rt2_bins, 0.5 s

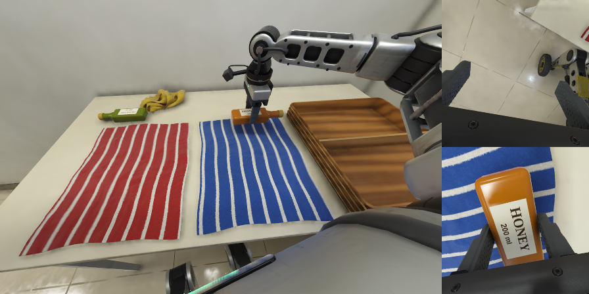R 477 -270 76, 6 -2 -100, 97 -24 6, 55. L 235 518 203, 0 0 -100, 0 -100 0, 110. Base. Head -20 49. Camera 114 -27 384, 62 -23 -75, -34 -94 0

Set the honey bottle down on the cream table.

0 83 166 128 129 129 128 149 128 128 128 128 128 128 0 128 128 128 128 128
